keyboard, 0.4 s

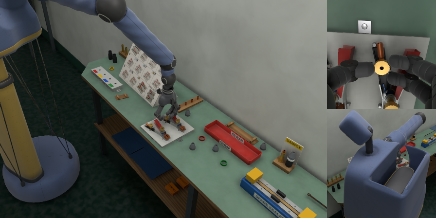R 45 1128 1329, -1 100 0, 79 1 61, 20, tips 0 -22 158, 15 20 160, -15 20 160. Base. Camera 1163, 2 63 78, 100 -2 0

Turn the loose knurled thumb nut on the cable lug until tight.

> d1 r1 s1 q42 x1
